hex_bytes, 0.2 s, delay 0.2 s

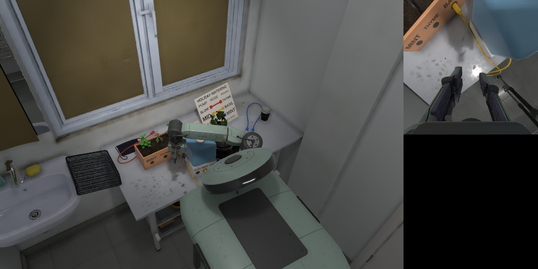R -117 1202 1052, 2 99 11, 99 0 -15, 34. Base. Camera 1404, 0 70 72, 100 0 0

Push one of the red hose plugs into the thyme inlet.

8047D57F77E97FC833B73800800800
